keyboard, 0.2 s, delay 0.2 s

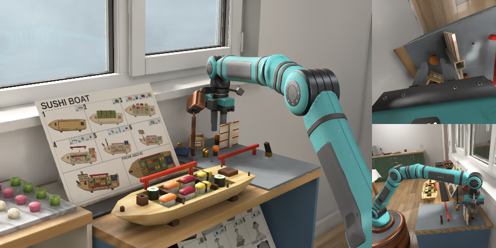R 128 530 1958, 0 100 0, 64 0 -77, 32. Camera 596, 1 25 97, 100 -2 0

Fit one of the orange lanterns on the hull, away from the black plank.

> a1 f2
